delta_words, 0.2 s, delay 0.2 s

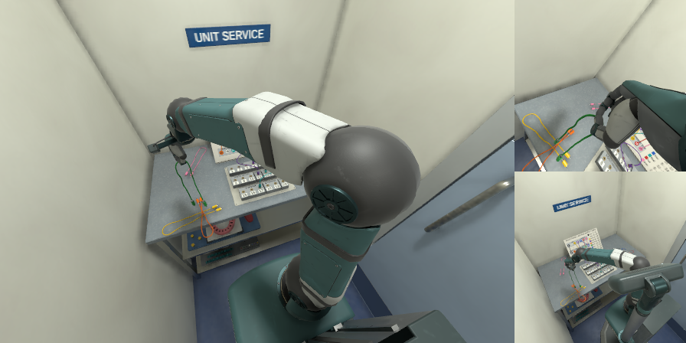R -260 400 418, -8 99 -7, -63 0 78, 0, tips 18 38 107, 20 51 108, 7 44 65. Base. Head -19 47. Camera 740, 0 73 68, 100 0 0

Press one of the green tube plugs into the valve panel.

R right 0 open 1t501504498i501496497m500500500 B500500500
